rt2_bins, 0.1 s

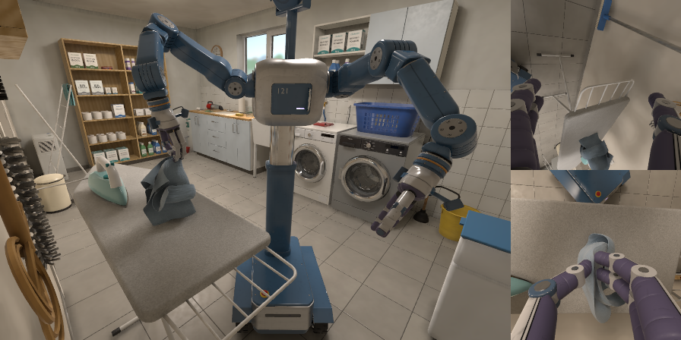R 446 -388 1085, -10 17 -98, 63 77 7, 0, tips 0 -11 146, 12 6 147, -12 6 147. L 729 128 1012, 20 -57 -79, 75 -43 50, 126, tips 0 75 145, 12 -74 147, -12 -74 147. Camera 1152 -136 1296, -94 -1 -34, -1 100 0

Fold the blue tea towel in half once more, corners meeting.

0 133 131 138 125 128 126 255 128 128 128 128 128 128 128 128 128 128 128 128 128 128 128 0 128 128 128 128 128 128 128 128 128
